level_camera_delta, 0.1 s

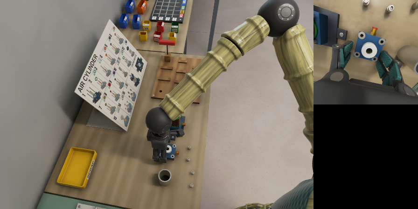R -37 894 389, 0 100 0, -19 0 -98, 76. Base. Camera 921, -5 83 56, 100 7 0

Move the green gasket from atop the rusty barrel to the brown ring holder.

R500472500500500500494 B500500500
